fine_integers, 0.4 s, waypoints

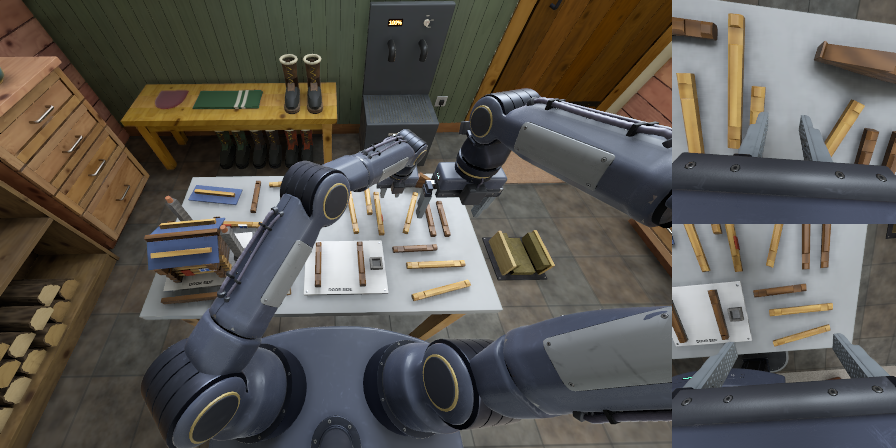R 370 -249 241, 0 0 -100, 0 -100 0, 110. L 583 -186 49, 20 0 -98, 2 -100 0, 35. Base. Camera 43 -3 693, 55 -1 -83, -2 -100 0
36971,-24930,24131,-31403,2,34,11000,58256,-18594,4871,31256,343,3097,3525,0,0,0

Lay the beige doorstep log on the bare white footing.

36322,-25978,24537,-30627,-7171,-14,11000,46801,-15468,5226,31465,127,376,3525,-12,-26,-2
